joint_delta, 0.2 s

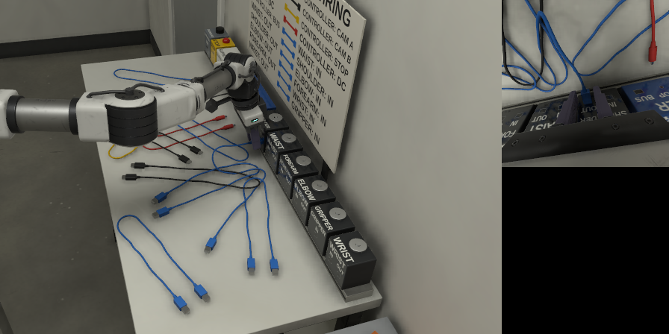R joints 12 92 -101 71 86 -71 47, 864 253 853, 22 5 -97, -24 97 0, 30. Torso joints 640. Base. Camera 710 -867 1696, 10 76 -64, 99 -9 6

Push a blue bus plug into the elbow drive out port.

R506508506513503492505500 B500500500
